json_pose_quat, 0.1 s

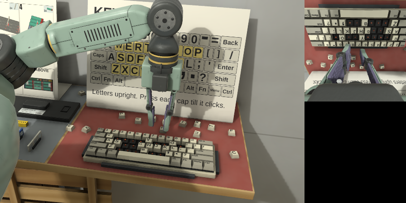R 519 -375 69, 0 0 -100, 21 98 0, 24. Camera -89 -306 474, 86 -7 -50, -6 -100 4
{"arm": {"position": [0.519, -0.375, 0.069], "rotation": [0.000, 0.103, 0.995, 0.001], "gripper": 0.024}}

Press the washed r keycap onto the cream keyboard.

{"arm": {"position": [0.542, -0.386, 0.062], "rotation": [0.003, 0.101, 0.995, 0.001]}}
